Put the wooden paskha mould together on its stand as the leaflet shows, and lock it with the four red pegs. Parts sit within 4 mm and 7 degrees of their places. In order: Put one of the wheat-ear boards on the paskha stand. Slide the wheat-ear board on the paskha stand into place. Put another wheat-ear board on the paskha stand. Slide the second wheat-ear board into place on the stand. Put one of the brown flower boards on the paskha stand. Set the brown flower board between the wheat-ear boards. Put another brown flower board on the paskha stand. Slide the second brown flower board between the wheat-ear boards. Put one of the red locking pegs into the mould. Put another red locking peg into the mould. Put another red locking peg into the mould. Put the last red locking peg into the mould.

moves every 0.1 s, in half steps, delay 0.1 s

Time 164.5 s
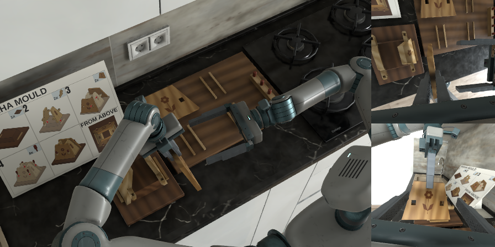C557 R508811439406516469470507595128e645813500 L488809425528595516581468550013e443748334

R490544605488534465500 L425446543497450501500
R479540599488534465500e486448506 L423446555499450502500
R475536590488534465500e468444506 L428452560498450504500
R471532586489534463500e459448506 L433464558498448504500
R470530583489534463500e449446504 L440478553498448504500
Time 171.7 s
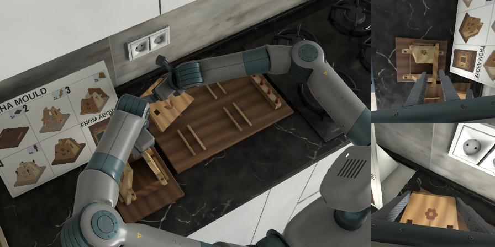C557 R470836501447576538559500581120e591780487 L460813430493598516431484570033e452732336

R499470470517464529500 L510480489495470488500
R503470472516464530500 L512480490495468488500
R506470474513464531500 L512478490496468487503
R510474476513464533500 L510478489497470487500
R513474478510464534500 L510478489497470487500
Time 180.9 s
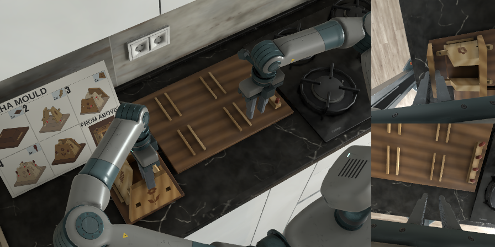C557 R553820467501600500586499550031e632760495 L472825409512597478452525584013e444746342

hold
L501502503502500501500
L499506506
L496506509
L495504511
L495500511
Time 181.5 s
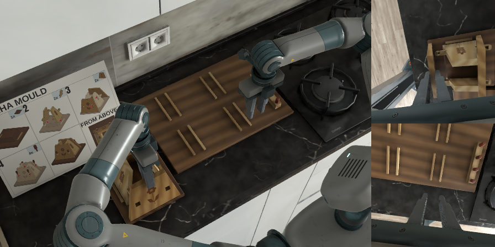C557 R553820467501600500586500550031e632760495 L471826410512597479451524584013e443747342

L496498512
L496496513
L494496517
L489496521
L487496525
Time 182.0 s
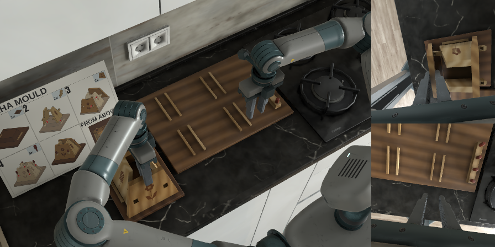C557 R553820467501600500586499550031e632760495 L470826413512597479451524584013e444746345

L487496527
L487496527
hold
L497496510
hold
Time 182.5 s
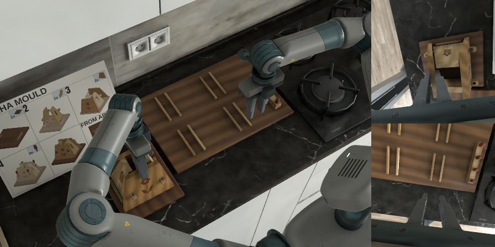C557 R553820467501600500586499550031e632760495 L467826418512597479452524584013e444746349

hold
hold
L503496499500500500517
hold
L503498499
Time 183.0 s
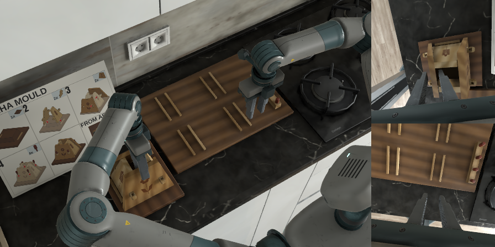C557 R553820467501600500586500550031e632760495 L466826418512597479451524584030e444746349

hold
L501480503
L496446509
L494414504499500502503e513476500
L490398488
L493412479
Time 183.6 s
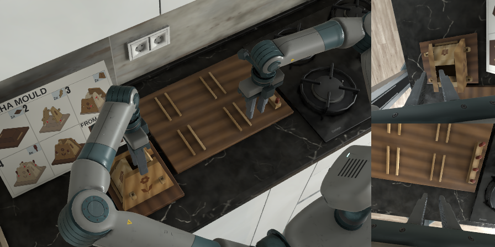C557 R553820467501600500586500550031e632761495 L465816419511597479451524584033e446743348

L496442480500500500500
hold
hold
hold
hold
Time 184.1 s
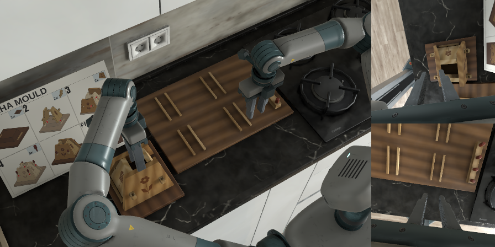C557 R553820467501600500586500550031e632761495 L464809416512597479451524584033e447741346

hold
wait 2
B500501501
R503498499 B501510509
L501498498 B502525522
B503539536
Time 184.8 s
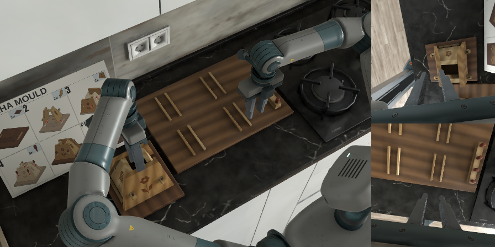C557 R550820466500600500585500552031e624761494 L462808414511597479450524583033e443741339

B503548544
B503550546
B502543539
B501529526
B500512511
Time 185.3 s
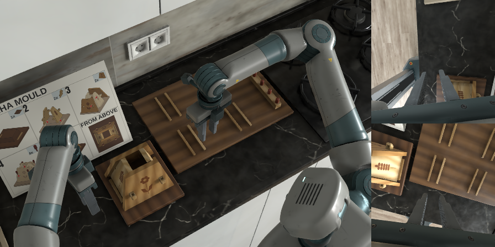C557 R509820444501600501577499564031e583760485 L430810379516597482438524575033e426741306

hold
hold
hold
hold
hold
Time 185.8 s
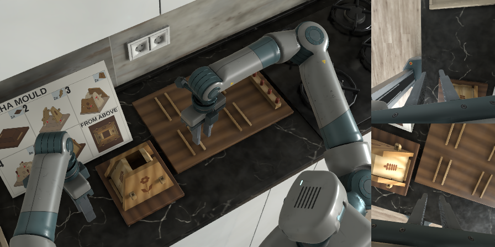C557 R510820444500600500576500565031e582761485 L431808379515597481437524574033e426741305

hold
hold
hold
hold
hold
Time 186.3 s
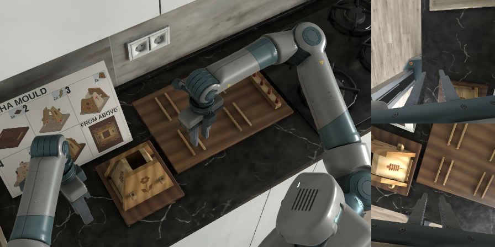C557 R509820443500600500576500565031e582760485 L431809378515597481437524574033e426741305

R504500504
R525506535500504500500
R548514573500508500500
R568518601500510500500
R575522614500510500500e605536528
